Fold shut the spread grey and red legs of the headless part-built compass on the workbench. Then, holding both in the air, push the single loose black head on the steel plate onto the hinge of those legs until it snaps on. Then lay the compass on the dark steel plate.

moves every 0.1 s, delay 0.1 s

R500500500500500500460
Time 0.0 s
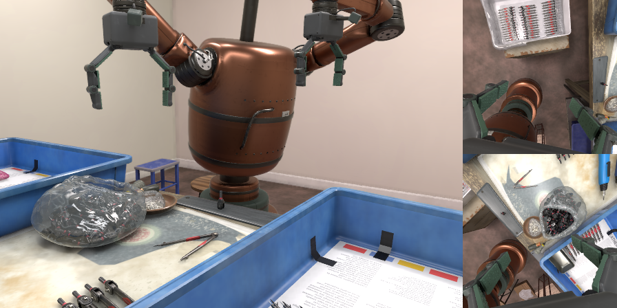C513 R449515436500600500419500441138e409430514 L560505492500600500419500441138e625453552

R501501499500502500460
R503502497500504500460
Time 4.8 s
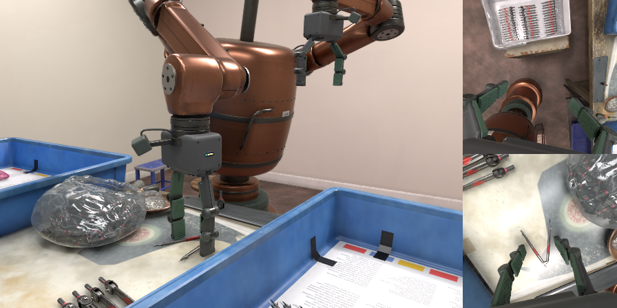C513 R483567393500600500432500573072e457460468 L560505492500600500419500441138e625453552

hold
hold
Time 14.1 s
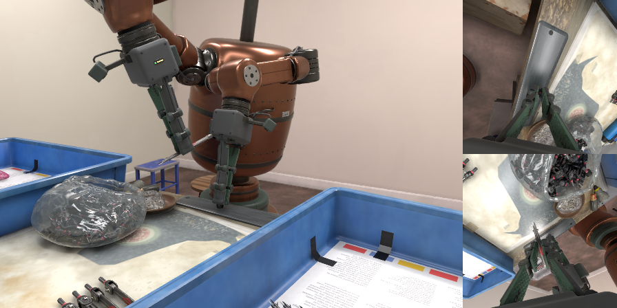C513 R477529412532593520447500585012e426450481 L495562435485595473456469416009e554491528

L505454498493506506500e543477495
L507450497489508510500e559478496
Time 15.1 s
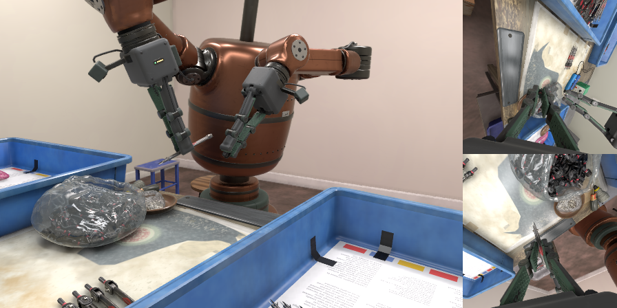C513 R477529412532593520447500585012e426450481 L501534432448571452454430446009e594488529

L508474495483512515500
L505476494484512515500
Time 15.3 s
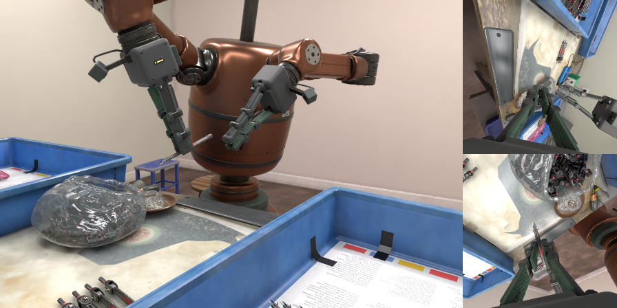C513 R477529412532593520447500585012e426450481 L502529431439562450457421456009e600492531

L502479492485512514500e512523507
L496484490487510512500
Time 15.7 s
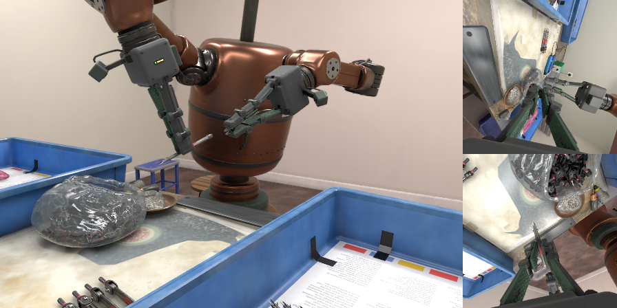C513 R477529412532593520447500585012e426450481 L502523428425544450465410474009e605500534

L489499491
R500499501 L492501495498501502500
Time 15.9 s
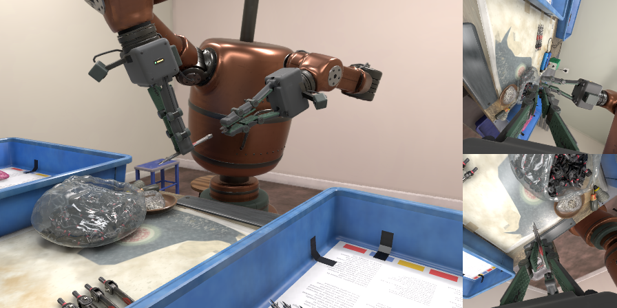C513 R477529412532593520447500585012e426450481 L500523426422539451468408479009e603503534

hold
L499500499499500500500
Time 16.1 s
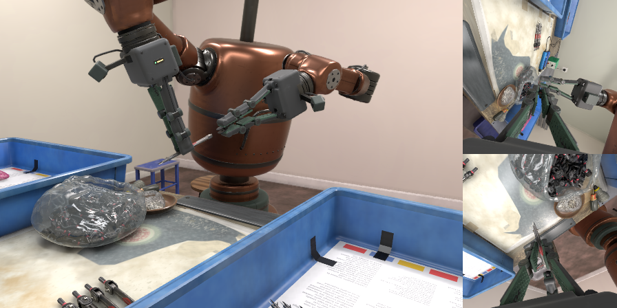C513 R477529412532593520447500585012e426450481 L499523426422538451468407479009e601504533

hold
hold
hold
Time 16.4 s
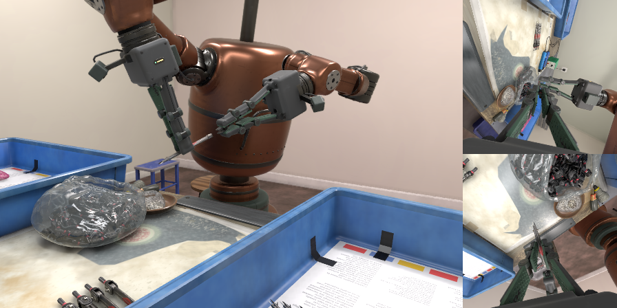C513 R477529412532593520447500585012e426450481 L499523425421537451468407480009e600504533

hold
hold
L499499501
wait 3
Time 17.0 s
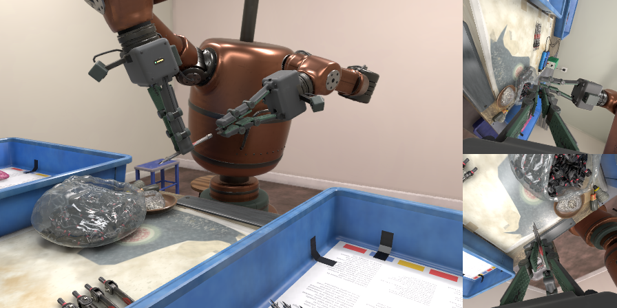C513 R477529412532593520447500585012e426450481 L499523425422538451468407480009e600504533

L498501501
L496503500
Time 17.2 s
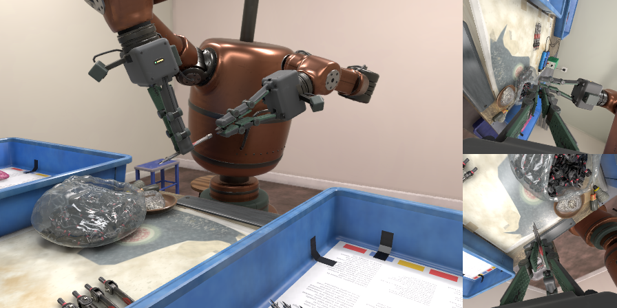C513 R477529412532593520447500585012e426450481 L499523425422538451468407480009e600504533

L494504499
L494504498
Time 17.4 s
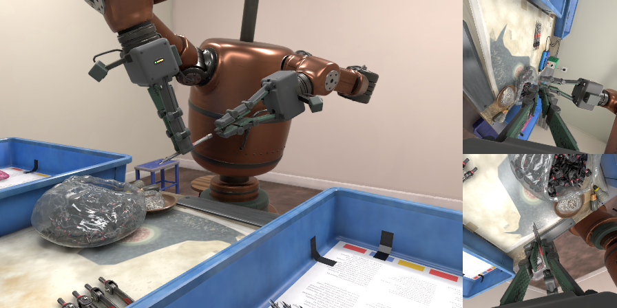C513 R477529412532593520447500585012e426450481 L498523425421538451468407480009e600504533

L495503498
L497502498
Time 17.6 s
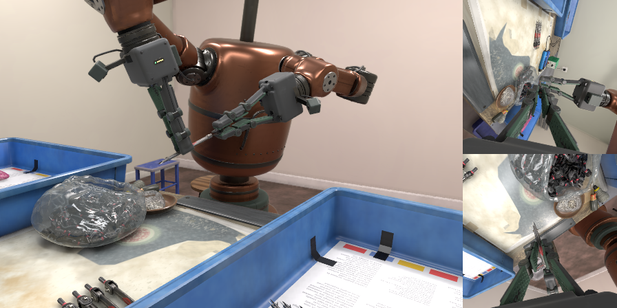C513 R477529412532593520447500585012e426450481 L497524425421537451468407480009e599505532

L498500499
L498499499
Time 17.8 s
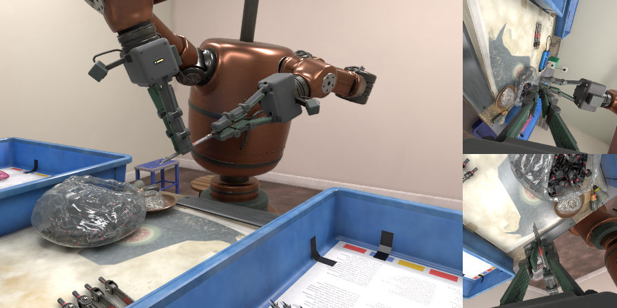C513 R477529412532593520447500585012e426450481 L496525425421538451468407480009e598505532

hold
L498498500
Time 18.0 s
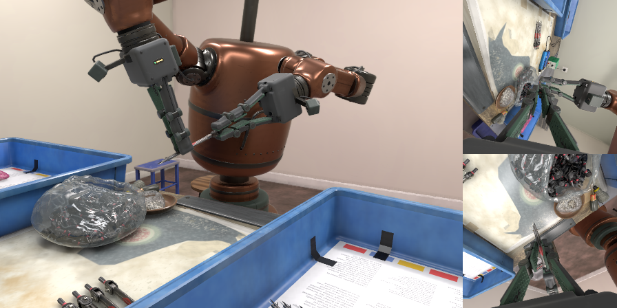C513 R477529412532593520447500585012e426450481 L496524424422538451468407480009e597505532

L498498500
L498498500
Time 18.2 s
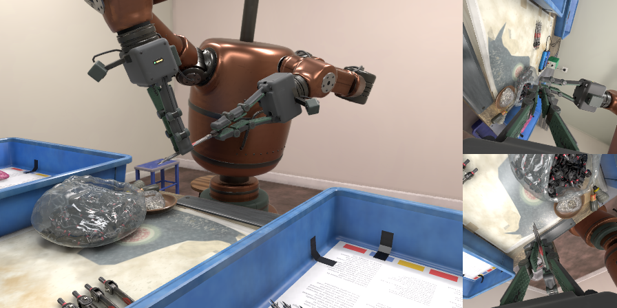C513 R477529412532593520447500585012e426450481 L496524424422538451468407480009e597505532

L499498500
L499497500
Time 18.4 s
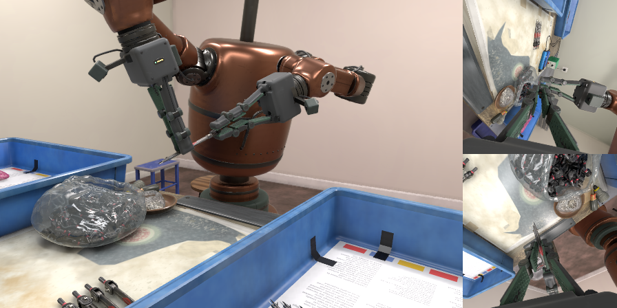C513 R477529412532593520447500585012e426450481 L496524424422538451468407480009e597505532

L499499500
L498500500
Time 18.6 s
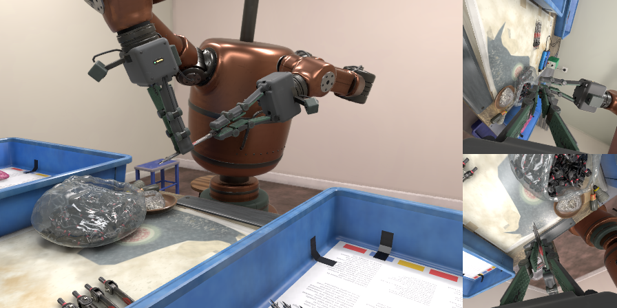C513 R477528412532593520447500585012e426450481 L496524424422538451468407480009e597505532

L497502499
L496503499
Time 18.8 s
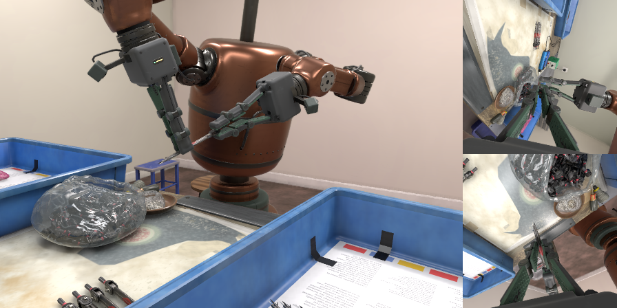C513 R477529412532593520447500585012e426450481 L495524424422538451468407480009e597504532

hold
hold
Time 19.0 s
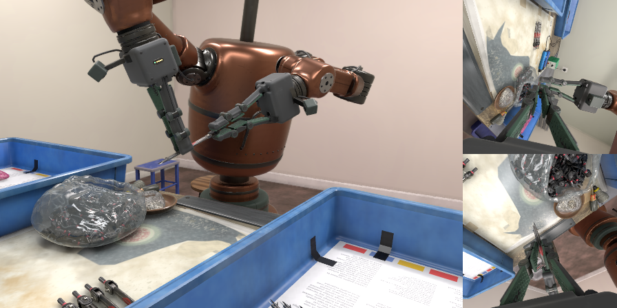C513 R477529412532593520447500585012e426450481 L495524424422538451468407480009e596505532

hold
hold
R503498501 L497501500
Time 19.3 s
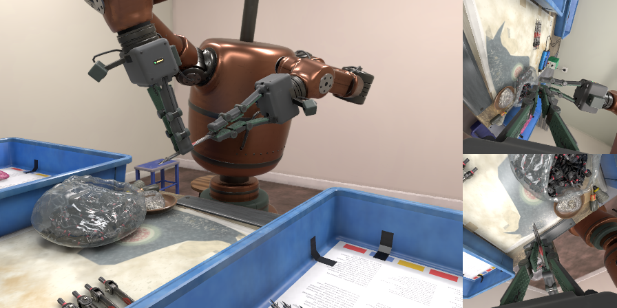C513 R477529412532593520446500584012e426450481 L495525423422537450468407480009e596505532

R505497502501500499500 L495502500
R508496504501500498500 L493502499
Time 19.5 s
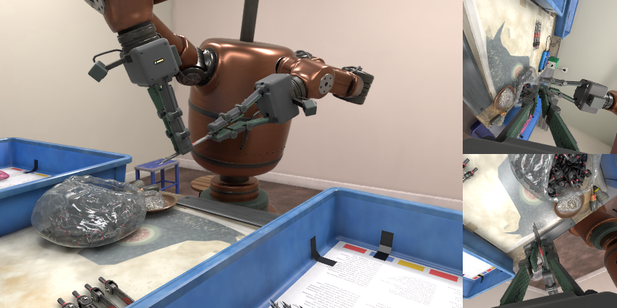C513 R477529412531593520447500585012e426450481 L495525423422537450468407480009e595505532

R509495504 L491503499
R510495505 L490503499
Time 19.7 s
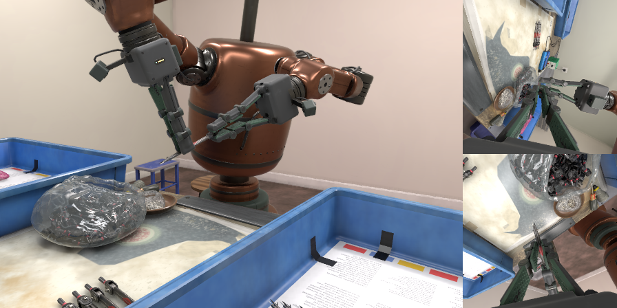C513 R478528412532593521446500584012e426450481 L494525423422537450468407480009e595505531

R510495505501500497500 L490503500500501500500
R512494505 L489504500
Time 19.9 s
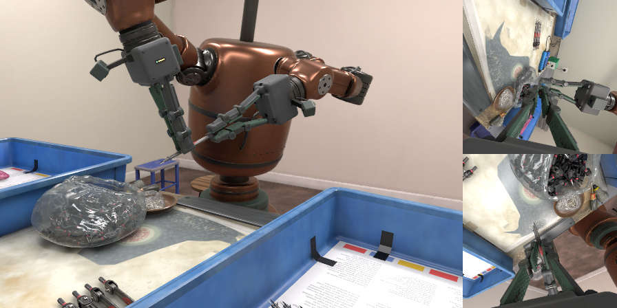C513 R477528412531593520447500585012e426450481 L494525423422538450468407480009e594505531

hold
hold
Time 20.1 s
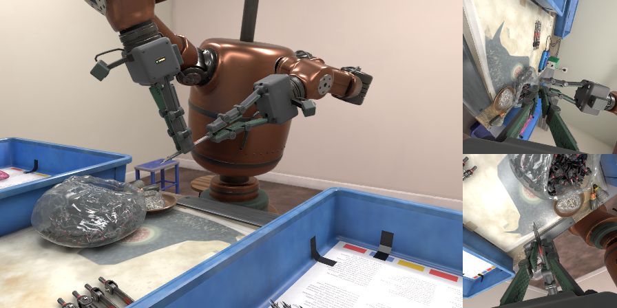C513 R478528412532593520447500585012e426450481 L494525423422537450468407480009e594505531

R511495505
hold
hold
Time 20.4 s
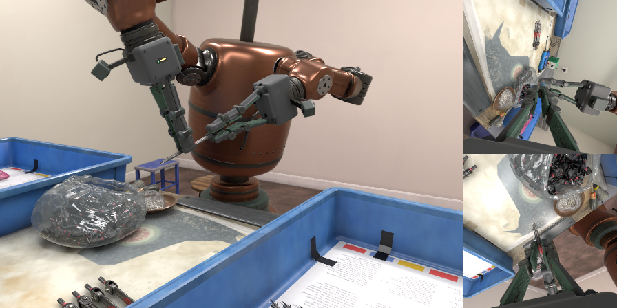C513 R478528413532593520447500584012e426450481 L494525423422537450468407480009e594505531

R507496503 L492503501
R505497502501500498500 L494501501
R502498501500500499500 L497500501
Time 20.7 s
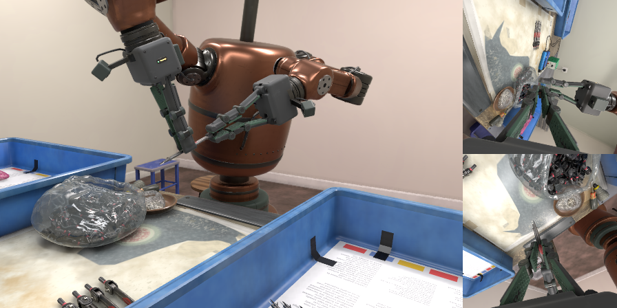C513 R478528413532593520446500584012e426450481 L494525423422537450468407480009e594505531

R500499500500500500500 L499500501
hold
L499500501
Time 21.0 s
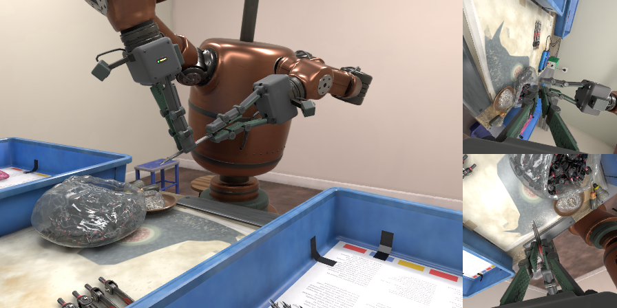C513 R478528413532593520446500584012e426450481 L494525423422537450468407480009e594505531

L500500501500500500500
hold
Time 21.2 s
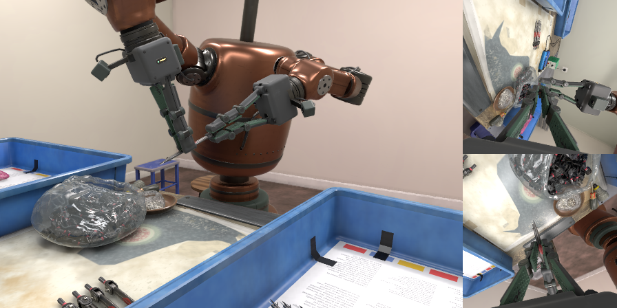C513 R478528413532593521446500584012e426450481 L494525423421537451468407480009e594505531

hold
hold
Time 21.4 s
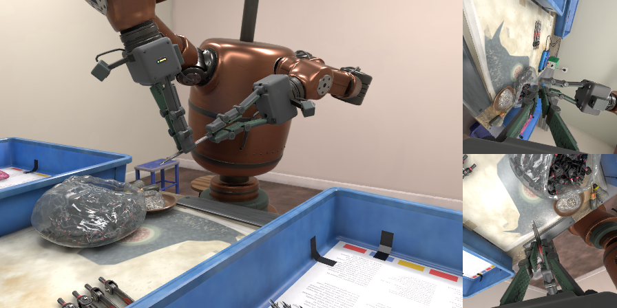C513 R478528413532593521446500584012e426450481 L494525423422537450468407480009e594505531

L500500501500500500526
hold
L500499501
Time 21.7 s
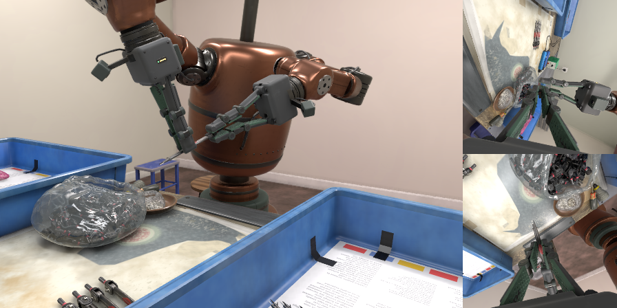C513 R478528413532593521446500584012e426450481 L494525423422537450468407480011e594506531

hold
hold
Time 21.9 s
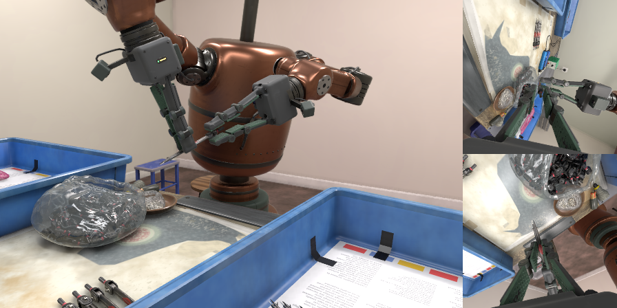C513 R478528412532592520446500584012e426450481 L493525423422537450468407480020e594506531

hold
L501499501
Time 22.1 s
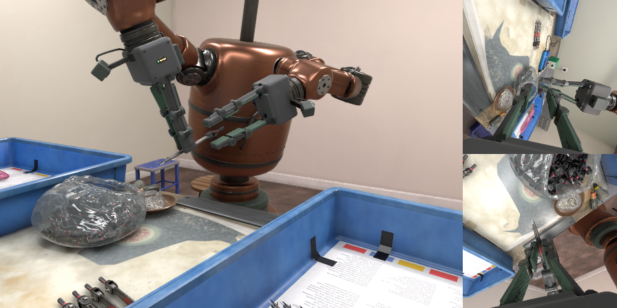C513 R478528412532592520446500584012e426450481 L494525423422537450468407480036e594505531

L505497503
L511494506e513495503
